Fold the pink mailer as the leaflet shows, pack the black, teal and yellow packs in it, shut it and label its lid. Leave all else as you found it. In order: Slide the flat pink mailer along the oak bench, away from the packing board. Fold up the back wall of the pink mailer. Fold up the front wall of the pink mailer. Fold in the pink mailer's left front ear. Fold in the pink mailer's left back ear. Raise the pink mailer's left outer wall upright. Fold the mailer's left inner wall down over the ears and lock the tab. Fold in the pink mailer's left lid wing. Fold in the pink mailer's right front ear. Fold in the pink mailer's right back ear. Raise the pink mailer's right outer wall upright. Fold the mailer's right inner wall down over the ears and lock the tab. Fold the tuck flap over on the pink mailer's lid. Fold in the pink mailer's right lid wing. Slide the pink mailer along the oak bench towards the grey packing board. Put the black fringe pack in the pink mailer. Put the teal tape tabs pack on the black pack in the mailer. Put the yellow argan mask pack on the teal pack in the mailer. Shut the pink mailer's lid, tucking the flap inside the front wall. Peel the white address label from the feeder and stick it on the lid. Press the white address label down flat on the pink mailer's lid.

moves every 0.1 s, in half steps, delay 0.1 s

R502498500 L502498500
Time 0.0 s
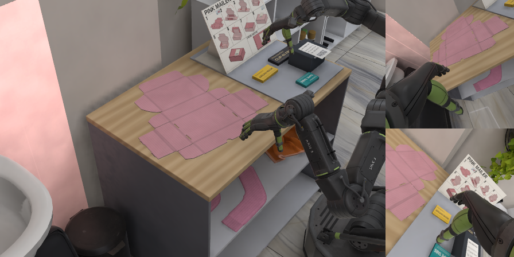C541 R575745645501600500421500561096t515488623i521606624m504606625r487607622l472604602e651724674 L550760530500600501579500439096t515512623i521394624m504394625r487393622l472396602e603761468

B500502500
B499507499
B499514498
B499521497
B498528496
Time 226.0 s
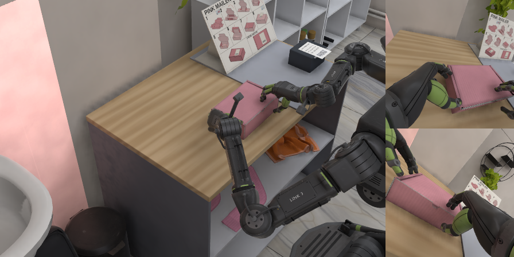C541 R565778598460587531431450553046t515516624i524577626m507576625r490540566l479539559e647749632 L525776573548563561582493443069t519495625i525410625m506412626r490460565l479461559e541776463

R502424502m500501500e495454503
R502428502m500502500
R500452500
hold
R502498502500500500500m500501500
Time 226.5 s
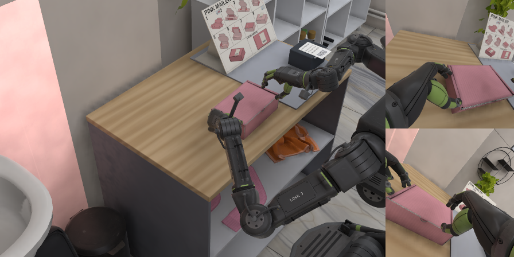C541 R565762598460587530431450553046t515516624i524577626m506577625r490540566l479539559e646740633 L525776573548563561582493443069t519495625i525410625m506412626r490460565l479461559e541776463

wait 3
Rt500499500i500502500m500499500
Rt500493501i498509501m499490497
Rt500483501i495519501m499475480
Rt500476499i494522499m500469460
Rt500479498i494518497m500480461
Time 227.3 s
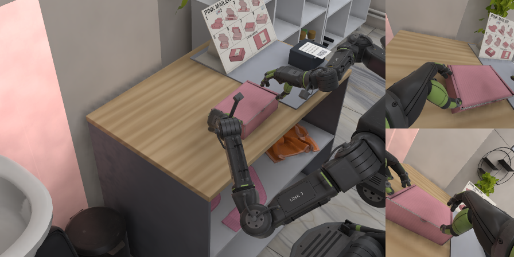C541 R565762598460587531431450553052t515509625i522588627m506565619r490540566l479539559e646740633 L525776573548563561582493443069t519495625i525410625m506412626r490460565l479461559e541776463

Ri496510497m501491474
Rm501499488
Rm501499494
Rm500500496
R513500513502502502500t500516501i499489501 L507496506496502501500
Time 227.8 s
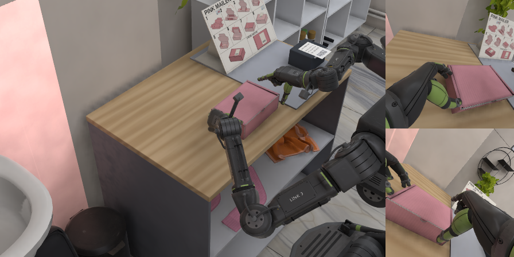C541 R565762599460587531431450553072t515488623i516606624m506544576r490540566l479539559e646740633 L525776573548563561582493443069t519495625i525410625m506412626r490460565l479461559e541776463

R536500532507508506500i499488502 L508462508497508505500
R553500549511512506500t500514501i500487501 L506442511497518512500
R559500550510514508500t500512500i500488500e549498519 L503448513499526516500t499501500i500501500m500499500r500500502l500500501
R557500547512514509500t500513500i500489500 L501468513500530518500
R557500547512514509500t500512500i500489500 L497478512500530518500r500500501
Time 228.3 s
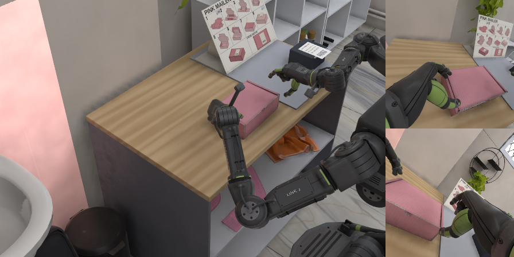C541 R574763608459582539438443555045t515506625i515589626m506543574r490540566l479539559e655741637 L526767575550568554575498434069t515495625i523410625m506411626r490460565l479461559e537772469

R557500549511514506500t500511500i500488500 L497480514500530518500t500496500i500505500m500505500
R556500551511514506500t500509500i500488500e561504513 L499484514500530520500
R556500551512514509500t500508500i500488500e563500512 L499486514500532520500i500505500m500505500
R557500549512514509500t500509500i500489500e562504507 L497486512500532518500t500496500i500505500m500505500
R557502549510514508500t501508498i501490498m500500499e565508504 L497486512500530518500i500505500m500505500
